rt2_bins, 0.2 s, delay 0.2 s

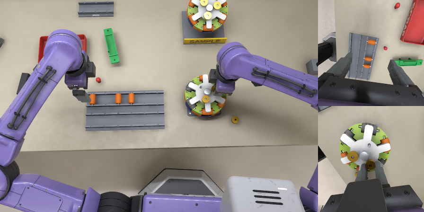R 466 -49 100, 0 0 -100, 100 -6 0, 24. L 438 365 175, 0 0 -100, 100 7 0, 94. Base. Camera 142 132 963, 29 1 -96, 5 -100 0

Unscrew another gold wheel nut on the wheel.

0 130 131 128 128 128 213 199 128 128 128 128 128 128 0 128 128 128
